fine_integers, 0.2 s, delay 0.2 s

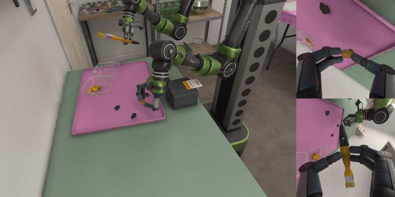R 572 33 1049, 22 90 -38, -28 44 86, 15, tips 0 -16 129, 12 16 130, -12 16 130. L 575 310 896, 48 -29 -83, -22 88 -43, 19, tips 0 21 128, 12 -18 130, -12 -12 131. Base. Camera 663 900 1411, -14 -75 -64, -97 25 -7
57248,3291,104872,-1658,23541,14968,1500,0,-1628,12859,1152,1595,12991,-1152,1568,13013,57515,31029,89640,-4448,26078,-5277,1861,0,2067,12820,1152,-1785,13017,-1151,-1222,13096,0,0,0

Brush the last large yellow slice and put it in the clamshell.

57254,3255,104867,-1655,23530,14975,8,0,-454,12199,1152,398,12295,-1151,663,12595,61391,29608,92411,-11537,19951,-9720,392,0,1813,12723,1152,-1522,12896,-1152,-981,12912,-16,4,2
